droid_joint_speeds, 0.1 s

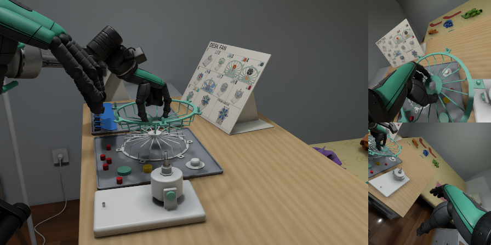R joints 106 79 -51 126 -80 89 -154, 420 -239 321, 0 0 -100, 91 42 0, 96, tips 15 -12 123, 21 106 124, 4 106 125, -13 107 122, -28 104 102. L joints 84 51 -62 126 47 -116 103, 500 196 158, 8 -4 -100, -71 -71 -3, 32, tips 15 -15 124, 15 -79 125, 6 -45 63, -10 -42 56, -22 -42 51. Torso joints 159. Base. Camera 600 -621 442, -3 94 -34, 100 3 -1

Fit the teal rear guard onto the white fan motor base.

[-0.01, 0.00, -0.01, 0.00, -0.01, -0.01, 0.00, 0.00, 0.000, 0.000, 0.000, 0.000, 0.000, 0.000, 0.000, 0.000, 0.000, 0.000, 0.000, 0.000, 0.000, 0.000, 0.000, 0.85, -0.85, -0.79, -0.60, 0.41, 0.02, 0.53, 0.82, 0.000, 0.000, 0.000, 0.000, 0.000, 0.000, 0.000, 0.000, 0.000, 0.000, 0.000, 0.000, 0.000, 0.000, 0.000, 0.002, 0.000, 0.000, 0.00]
